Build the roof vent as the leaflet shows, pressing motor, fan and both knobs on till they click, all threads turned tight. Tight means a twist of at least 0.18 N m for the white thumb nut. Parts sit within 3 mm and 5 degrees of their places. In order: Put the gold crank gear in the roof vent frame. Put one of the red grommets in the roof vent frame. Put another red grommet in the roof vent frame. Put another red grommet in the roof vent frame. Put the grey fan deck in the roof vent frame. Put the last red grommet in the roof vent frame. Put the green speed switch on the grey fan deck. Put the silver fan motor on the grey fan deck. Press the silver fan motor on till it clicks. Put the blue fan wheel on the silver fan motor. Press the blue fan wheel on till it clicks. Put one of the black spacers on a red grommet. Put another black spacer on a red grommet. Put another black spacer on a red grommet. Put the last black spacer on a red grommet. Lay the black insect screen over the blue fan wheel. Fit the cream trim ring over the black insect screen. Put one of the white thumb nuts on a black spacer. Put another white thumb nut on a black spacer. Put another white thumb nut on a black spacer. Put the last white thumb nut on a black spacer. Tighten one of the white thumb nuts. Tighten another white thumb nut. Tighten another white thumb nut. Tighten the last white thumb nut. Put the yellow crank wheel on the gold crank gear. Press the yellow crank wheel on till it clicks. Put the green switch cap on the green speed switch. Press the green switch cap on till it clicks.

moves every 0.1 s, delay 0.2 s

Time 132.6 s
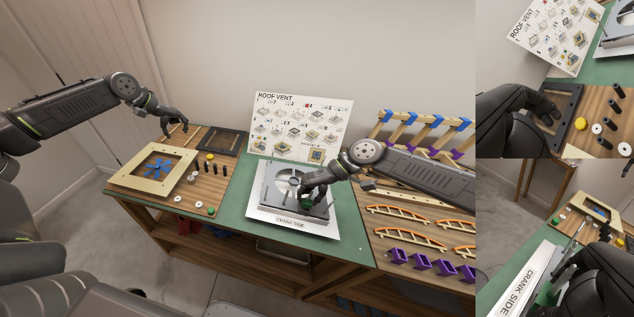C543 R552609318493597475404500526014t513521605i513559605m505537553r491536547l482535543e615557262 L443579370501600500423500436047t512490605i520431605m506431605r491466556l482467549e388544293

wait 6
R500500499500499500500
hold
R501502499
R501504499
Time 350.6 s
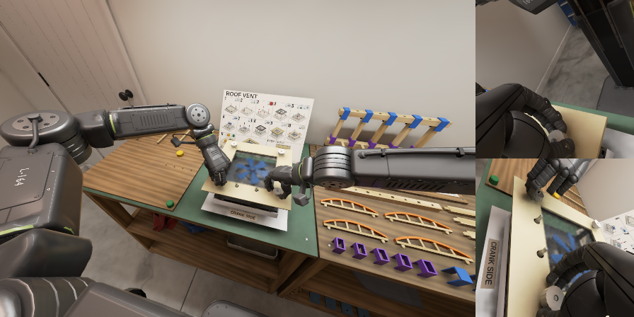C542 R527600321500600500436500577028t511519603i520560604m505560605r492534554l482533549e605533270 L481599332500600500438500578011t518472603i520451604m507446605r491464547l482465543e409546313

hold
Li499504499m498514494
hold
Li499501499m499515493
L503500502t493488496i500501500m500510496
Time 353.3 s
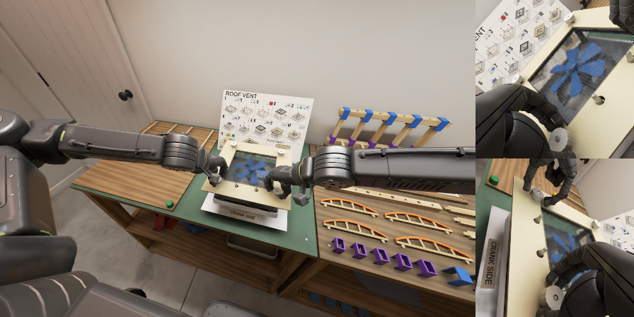C542 R527600321500600500436500577028t512519603i520560605m505560605r492534554l482533549e605533270 L482599333500600500453500412029t513482605i520439605m506441605r492466556l482467550e397541304

L500501501500502500500t500500499i500504500m500505500
L501501501500504500500i500504501m500501500
L501501500500516500500i500504500m500500499
L500501499500529500500i500505500
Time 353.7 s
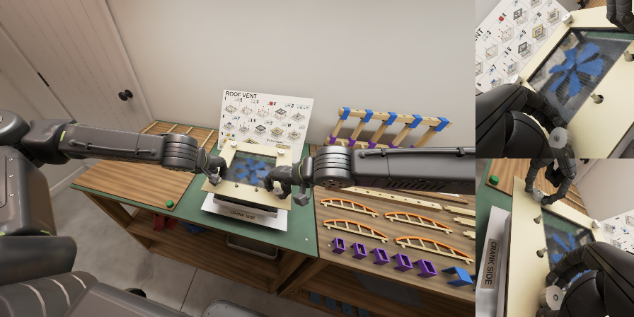C542 R527600321500600500436500577028t512519603i520560605m505560605r492534554l482533549e605533270 L482599333500600500452500412022t513479605i520444605m506444606r492466556l482467550e397541304

L500500499500539500500t500501501i500505500
L500499500500544500500t501491498i500505498m500506498r500500499l500500499
L500499500500546500500t502481495i499510496m499511496r500500497l500500498
L500499500500546499500t503474491i498513495m499514495l501500498e497501497
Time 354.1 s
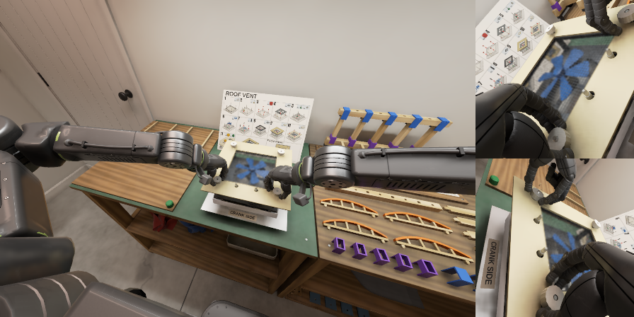C542 R527600321500600500436500577028t512519603i520560605m505560605r492534554l482533549e605533270 L482600333499600499433499426022t513480604i520447606m506444605r492466556l482467550e394543301

L500499500500547499500t501477492i498513495l501499498
L500499500500547499500i497514495m500513495r500500498l501499498
L500499500500547499500t496479492i497515494r500500498
L500499500500545499500t493479492r500500498l500500498
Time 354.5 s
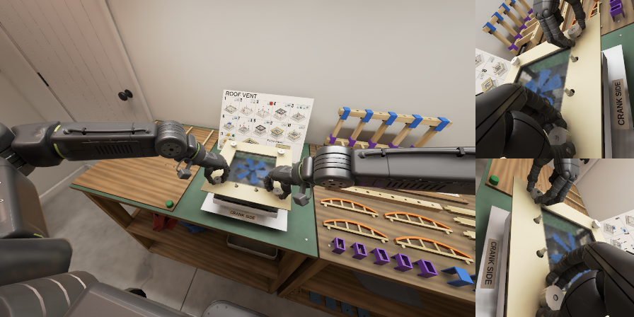C543 R527600321500600500436500577028t512519603i520560604m505560605r492534554l482533549e605533270 L482599333498600500406498466015t518475604i521448605m504447605r492466553l482467548e393543299

L500499499500534499500t491480492r500500498l500500498
Lt489481492i498513495r500500498
hold
Lt495481492i498510496r500499498l500499498
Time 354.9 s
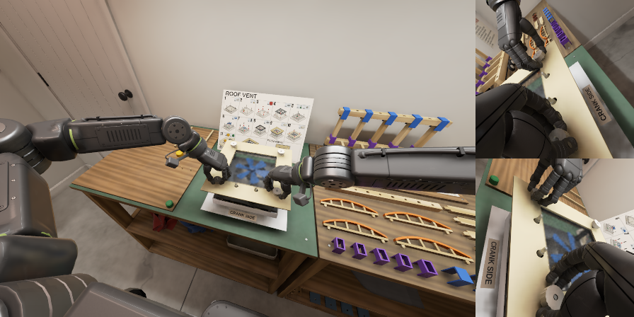C542 R527600321500600500436499577028t512520603i520561605m505560606r492534554l482533549e605533270 L482599332499600500401499516011t521472603i520451604m505448605r492466550l482467545e396546304

L500499502500501500500
hold
hold
L500499503500499500500t495482493m500511495r500499499
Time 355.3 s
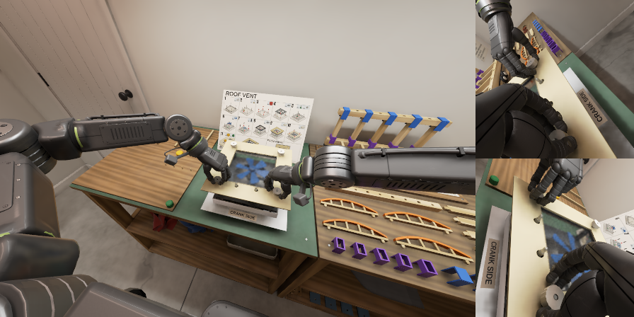C542 R527600321500600500436500577028t512520603i520561605m505560606r492534554l482533549e605533270 L482599332500600500402500520009t522471603i520451604m505448605r492465548l482466543e396546304

L500499503500495501500t494489496i499505498m500506497r500500501l500500501
L499500504500475501500t492502500i500495500m500497499r500501503l501501504e492493491
L499500504501453502500t491511502i500488501m500491501r500501507l500501504e486487484
L500500503501436501500t490512502i500488501m500491501l500501505e486487483
L501500502501429500500t490511501i500489500m500493500e490494489
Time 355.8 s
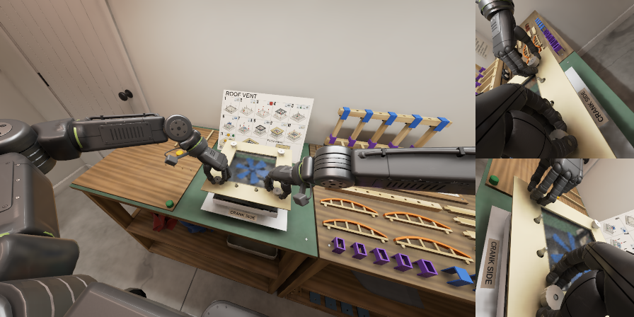C542 R527600321500600500436500577028t512520603i520561605m505560606r492534554l482533549e605533270 L482599333500600500401500514011t522472603i520450604m505447605r492465549l482466544e396546304

L503499500501427498500t496505500i500493500m500495500l500501502
L503499501502425498500t499501500r500500501l500500501
L503499503503440498500t501499500
L502499504503462498500
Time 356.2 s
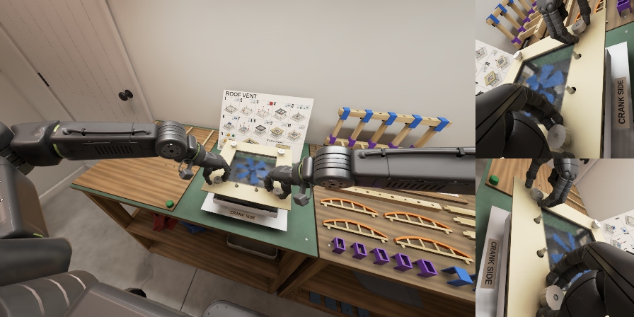C542 R527600321500600500436500577028t512519603i520561605m505560605r492534554l482533549e605533270 L482600333497600498415497447034t511484604i520438605m505437605r492466555l482467549e393543300

Li500502500m500501500
Li500503500m500502500
Li500503500
hold
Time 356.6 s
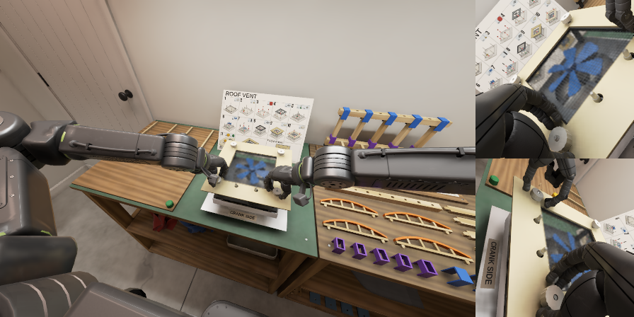C542 R527600321500600500436500577028t512519603i520560605m505560605r492534554l482533549e605533270 L482599333500600500452500412035t512483604i520435605m505436605r492466555l482467550e397542304

Lt500499500m500501500
L500499501t500495500i500504500m500505500
L498499501500501500500
L498499501500502500500t500495500i500504500m500505500
Lt500495500i500504500m500505500
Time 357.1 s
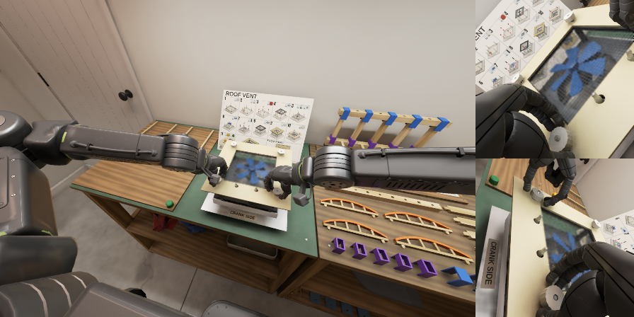C542 R527600321500600500436500577028t512519603i520560605m505560605r492534554l482533549e605533270 L482599333500600500453500411028t512481605i520440605m505440605r492466555l482467550e397542304

L500500501500502500500t500501500i500504500m500505500
L501500501500503500500i500504500m500505500
L501500501500513500500i500505500m500505500
L501500500500526500500i500505500m500500499
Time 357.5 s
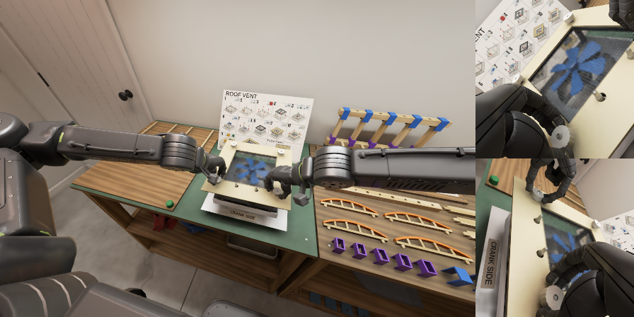C542 R527600321500600500436500577028t512519603i520560605m505560605r492534554l482533549e605533270 L482599334500600500452500412021t512478605i520444605m505445605r492466555l482467550e396542303

L501500500500536500500t501491498i500503499m500503498
L501500500500541500500t502482496i499506498m500506497r500500498l501500498
L501500500500534499500t503474491i498512495m499511495
Lt501480493i498511496m499509496r500500497
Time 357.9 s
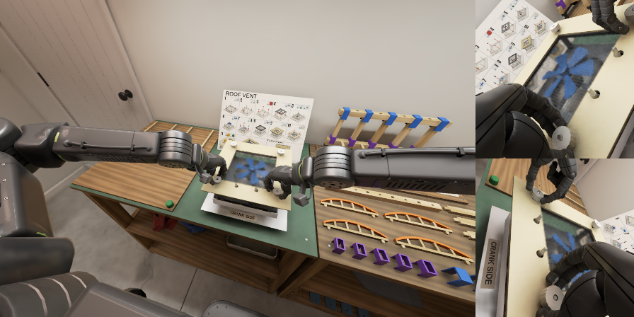C543 R527600321500600500436500577028t512519603i520560604m505560605r492534554l482533549e605533270 L482599334499600500431499428019t513478604i520445606m505448605r492466555l482467550e393544300

Lt498480493l500500498
Lt497478492i498513496m501509496r500500498
Lt497476490i498514495m501510495r500500498l500500498
Lr500500498l500500498
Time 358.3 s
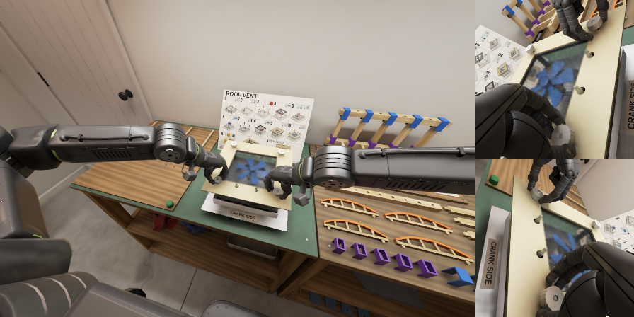C543 R527600321500600500436500577028t512519603i520560604m505560605r492534554l482533549e605533270 L482599334500600500416500446017t516477604i520445605m504449604r492466553l482467548e392544299

L502499499500501500500t496476490r500500498
L502499499500512500500t495476491r500500498l500499498
L502499499500526501500
L502499499500539501500r500499498
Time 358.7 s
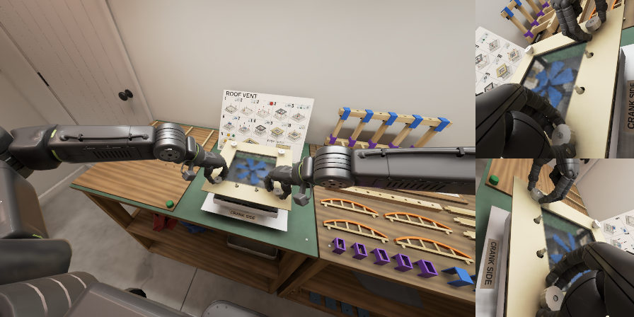C543 R527600321500600500436500577028t512519603i520560604m505560605r492534554l482533549e605533270 L482599334500600500415500448017t516477604i520445605m505449604r492466550l482467545e392545299

L503499499500545500500e508500509
L503499497500537499500
L503499497500524499500
Li499515495m500507497r499499499l500499499
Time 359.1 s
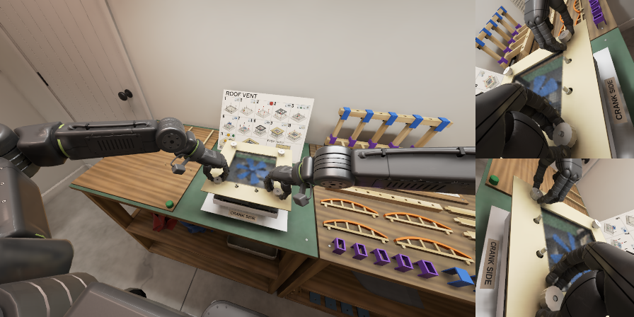C543 R527600321500600500436500577029t512518603i520559604m505560605r492534554l482533549e605533269 L482599334499600500401499486015t512475604i519445605m505451604r492465548l482466544e394545300

Lt505480493i499517495m499507498
Lt507481493i498517494
Lt508480493m500507498r500499499
L501500499500500500500t508478492i497518493m500505498
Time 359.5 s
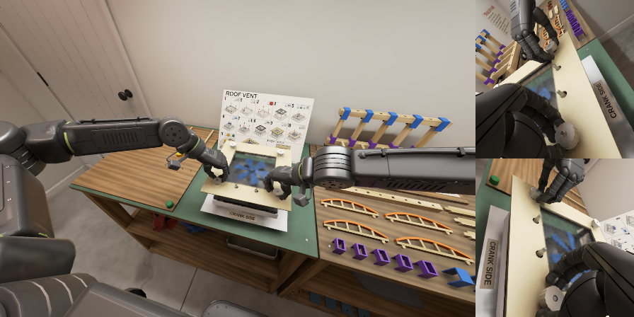C543 R527600321500600500436500577028t512518603i520559604m505560605r492534554l482533549e605533269 L482599334500600501400500496007t506471602i520447605m505455603r491464547l482465543e394545301

hold
Lt508477491i498520492m500503499
hold
Lt508480492i497518493m500504497
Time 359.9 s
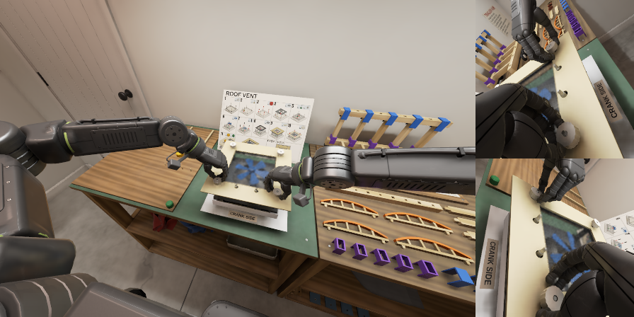C543 R527600321500600500436500577028t512519603i520560604m505560605r492534554l482533549e605533270 L482599334501600501400501495004t508470603i520447606m505459602r492464547l482465543e394545301

Lt504490497i498509498m500502499
L501500496499501501500t499500500i499500500m500499500
Lt500501500i500499500m500498501
Lt500501499i500498499m500497500
Lt501501499i500498499m500496500
Lt501503500i500497500m500495501
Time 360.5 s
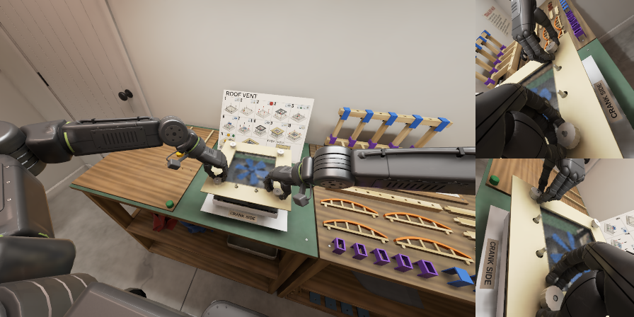C543 R527600321500600500436500577028t512519603i520560604m505560605r492534554l482533549e605533270 L482599334501600501400501496007t507472604i520445606m505460601r492464547l482465543e394545301

Lt503510501i500492500m500482503r500500501l500501501
Lt505511501m500475504r500502505l500502504
Lt504508501i500496500m500473504r500501504l500501503
Lt503503501i500501500m500489502r500502506l501502503
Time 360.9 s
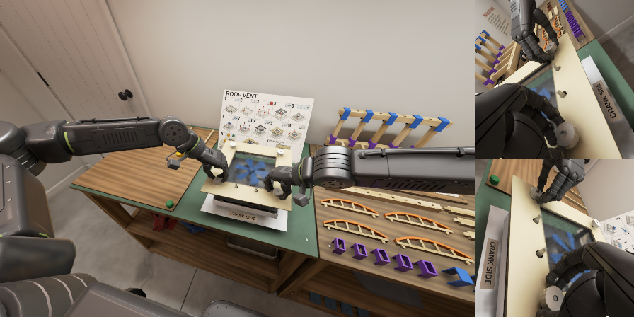C543 R527600321500600500436500577028t512518603i520560604m505560605r492534554l482533549e605533270 L482599334501600500400501496014t508476603i520441606m505457601r492464547l482465543e394545301

Li500501500m501501501l501501504
Li500501500r500501504
L500500499500499501500m500504500r500500502
L500500497499498501500m500502500
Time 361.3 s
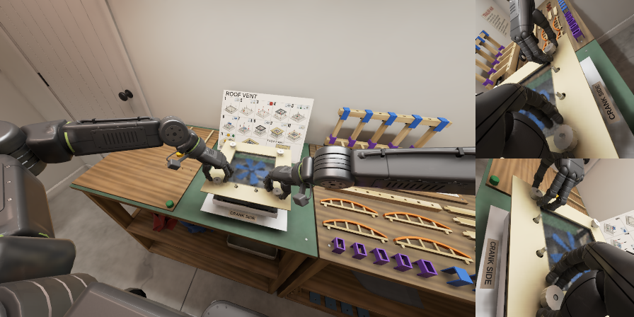C542 R527600321500600500436500577028t512519603i520560604m505560605r492534554l482533549e605533270 L482599334500600500400500496034t512483605i520438606m505435605r492466554l482468548e394545302

L499500496499487501500
L499500497499470501500
L498500499500454501500
L498499499501445500500
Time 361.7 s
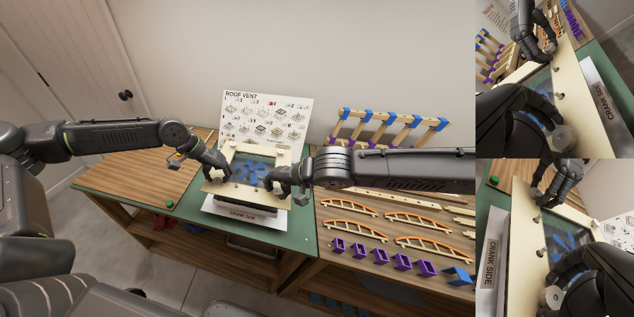C542 R527600321500600500436500577028t512519603i520560604m505560605r492534554l482533549e605533270 L482599333499600499401499490032t512483605i520438606m505438605r492466555l482468550e393545300

L499499499501441500500
L500499499501439499500e508491508
L501498501502450499500
L501498501502467498500
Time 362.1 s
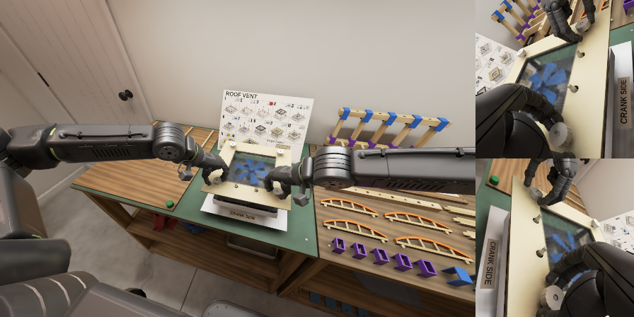C542 R527600321500600500436500577028t512519603i520560604m505560605r492534554l482533549e605533270 L481600332498600498421497438032t512483605i520438606m505438605r492466555l482468550e392543299

hold
L501500501
hold
hold
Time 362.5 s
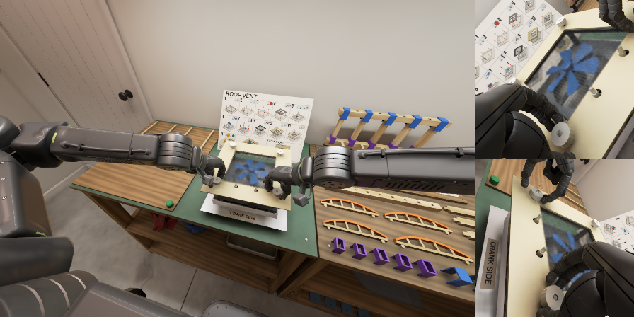C542 R527600321500600500436500577028t512519603i520560605m505560605r492534554l482533549e605533270 L480599332500600500449500414032t512483605i520438606m505438605r492466555l482468550e395542301

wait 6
L501501501
hold
hold
hold
Lt501493500i498505500
Lt502485499i499505501
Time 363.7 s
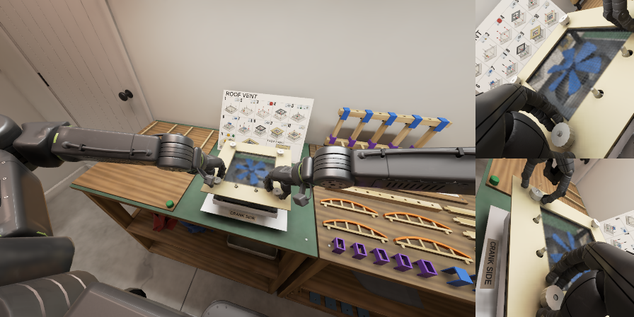C542 R527600321500600500436500577028t512519603i520560605m505560605r492534554l482533549e605533270 L481599333500600500449500414032t512483605i520438606m505438605r492466555l482468550e395542302

Lt503480497i499511498
Lt503480495i500511497
Lt503477492i500511497
Lt502477491
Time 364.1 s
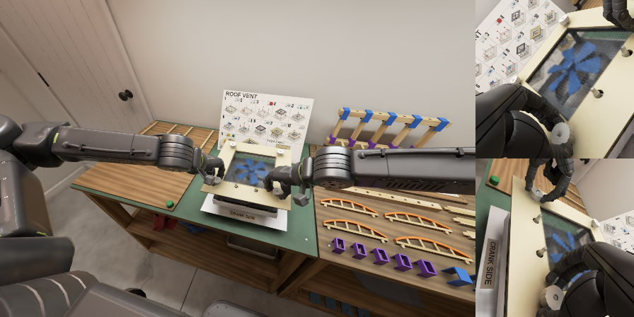C542 R527600321500600500436500577028t512519603i520560605m505560605r492534554l482533549e605533270 L481599333500600500449500414021t514474605i519442606m505438605r492466555l482468550e395542302

hold
Li499512497
Lt503479492
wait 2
L502500502500515500500
L502500503499529500500
L501500504499541500500
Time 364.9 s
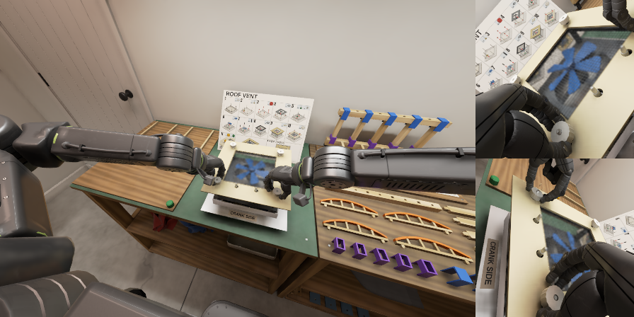C542 R527600321500600500436500577028t511519603i520560605m505560605r492534554l482533549e605533270 L481599332500600500449500414019t514472605i520441606m505438605r492466555l482468550e395542301

L502500504500544500500
L502500503501534499500
L503500503501521499500
L502500503
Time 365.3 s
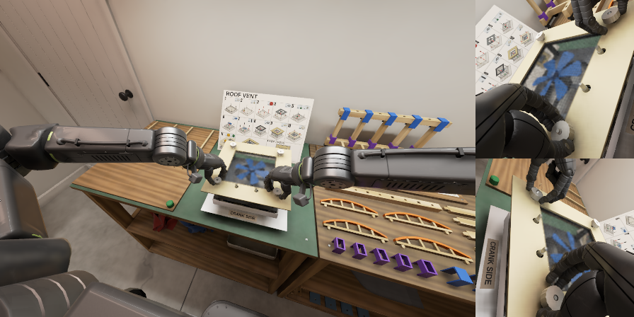C542 R527600321500600500436500577028t511519603i520560604m505560605r492534554l482533549e606533270 L481599333499600499420498440020t518472605i520440606m505438605r492466555l482468550e392544298

hold
hold
hold
Lt498484494i499509498
